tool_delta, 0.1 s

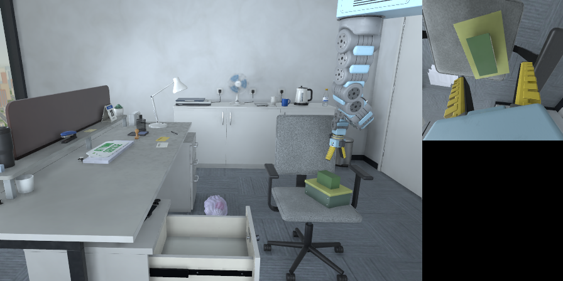R 785 569 1727, 0 100 0, 93 0 37, 92. Base. Camera 1308, 0 25 97, 100 0 0

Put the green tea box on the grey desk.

R514479535499500504500 B500500500
